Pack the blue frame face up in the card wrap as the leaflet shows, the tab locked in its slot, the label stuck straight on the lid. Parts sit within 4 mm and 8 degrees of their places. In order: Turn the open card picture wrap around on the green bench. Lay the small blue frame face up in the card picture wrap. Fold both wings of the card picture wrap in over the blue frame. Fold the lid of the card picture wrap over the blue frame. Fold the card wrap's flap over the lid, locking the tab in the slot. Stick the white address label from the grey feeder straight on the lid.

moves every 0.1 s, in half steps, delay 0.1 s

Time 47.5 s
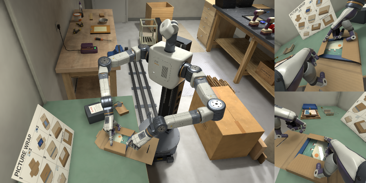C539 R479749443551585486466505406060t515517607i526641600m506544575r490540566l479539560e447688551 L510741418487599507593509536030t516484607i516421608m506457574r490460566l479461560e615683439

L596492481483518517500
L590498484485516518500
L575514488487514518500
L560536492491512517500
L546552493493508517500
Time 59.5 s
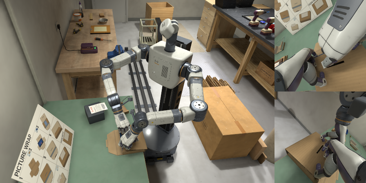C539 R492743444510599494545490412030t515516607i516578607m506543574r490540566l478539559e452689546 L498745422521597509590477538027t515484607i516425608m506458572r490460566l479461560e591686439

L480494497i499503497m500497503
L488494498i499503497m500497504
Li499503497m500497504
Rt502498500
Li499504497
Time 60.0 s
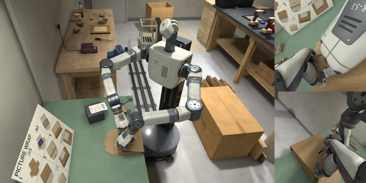C539 R492743444511599494545490412030t515517607i516578607m506543574r490540566l478539559e452689546 L494745421523597510589475538029t516484607i516423608m506457574r490460566l479461560e586686440

Li499504497
Rt502497500
R498508502500502500500t502497501 L494498499500502502500
R493508505500510500500 L483498503500508502500
R487508508500516498500 L473498506500512500500m499498502
R484508510500518498500 L468498507502512500500
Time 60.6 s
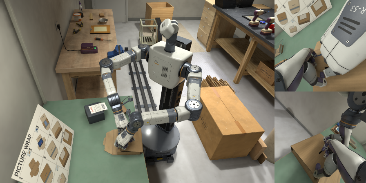C539 R491743444510599493542490410031t516515607i516578607m506543574r490540566l478539559e451688546 L492745422523597508591476535030t516484607i516422608m506456575r490460566l479461560e585686440

R482508509500518500500 L468498509502512500500m500498501
R485508508500518500500 L470500509500512502500i499504496
R485508508500518500500t500497500e492478509 L470498507500514502500
R485506508500518498500e492480511 L470498507500514500500m500499501
R487504508500516498500 L472500508502510500500i499505496
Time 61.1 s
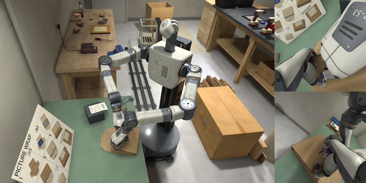C539 R488743446509599492527490404031t517516607i516578607m506543574r490540566l478539559e449684549 L485744424524597506594476524031t516484607i516421608m506455575r490460566l479461560e577687443

R491502505t500497499 L483502505
R498498502t499498499 L490502500500502502500m500500501
L486502498499500504500m499500500
L478502496m499500500
L474504496501500504500m500499500
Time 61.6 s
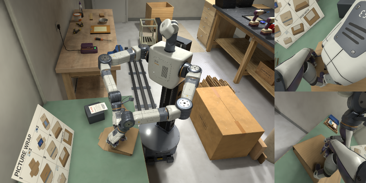C539 R487743447509599492522490403032t516514607i516578607m506543574r490540566l478539559e448682550 L480745424522597504595477521030t516484607i516422607m506456575r490460566l479461560e572688444

Rt500501500 L478504498499500504500m501500500
Li499503497
hold
Lm500499501
L500502500i499502497
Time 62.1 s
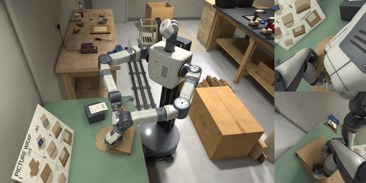C539 R486743447510599492522490403031t516515607i516578607m506543574r490540566l478539559e448682550 L477745424520598504596479521029t516484607i516423607m506457574r490460566l479461560e569689446

hold
hold
Li499502497
hold
R498500502
Lm499499501
Li499502498
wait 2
R490498500500504502500 Lt500505507i497494511
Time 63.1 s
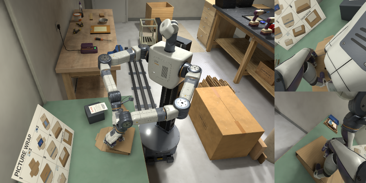C539 R486743447510599492522490403031t516515607i516578607m506543574r490540566l478539559e448682550 L477745424520598504596479521030t516484607i516422607m506456575r490460566l479461560e570689446

R482496501500508502500 L498500500502500500500t500510514i496484518
R477496502500510500500 Lt498514515i497486516e498492500
R477500502500508500500 L502504498500500500500t501510510i500488508m501500499
R476504500500508500500 L501516496500500502500t500505504i501487502
R474506496500508500500 L499518496500500502500t501502501i502487499
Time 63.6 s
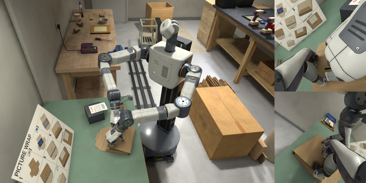C539 R482741448508599491516489402031t516516607i516578607m506543574r490540566l478539559e447681552 L477742424518598504596482521048t515499624i513415627m506456575r490460566l479461560e570687445

R480510497 L499516496500500502500i502488498m500501500
R490512496 L501510496500500502500t499496500i501492498
R496514497 L502508498499500504500t500484500i501501500m500500498r500500498l500500498
R496514497t498499500 L499504496499500506500t501471498i501517501m500500497r500500497
L495496495499500508500t503460493i502533499m500500497l501500497
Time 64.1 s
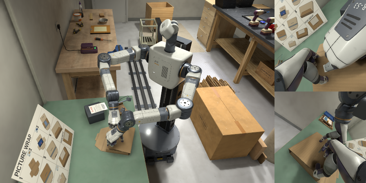C539 R480743447508599490513490401031t517516607i516578607m506543574r490540566l478539559e447681552 L476743424513599502597487521047t515494625i515409628m506456573r490460565l479461559e573688444

Rt498500500 L493490495498500510500t502468494i501528499m500500497r500500497
L497492495499500508500t502483496i501515498m500500497r500500497l501499497
R502500500500500500500 L501496496t500498500i500501499m500500497r500500497
Rt501500500 L500498498500500502500t500504502i500496500m500500497r500500497l500500498
Rt501500500 Lt499505502i499495500m500500497r500500497l500500498
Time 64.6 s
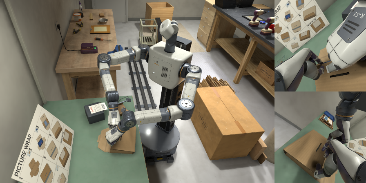C539 R479744447508599491513490401031t515515607i516578607m506543574r490540566l478539559e447682552 L475741423507600502597492521000t517462620i517438628m506456568r490460561l479460555e575688443

Li500494500m500500497l500500498
Lm500500497r500499498l500499498
Lt500503501i500495500r500499498l500499498
Lm500499498
Lr500499499l500499499
L502492498500500502500t502486494i501510496
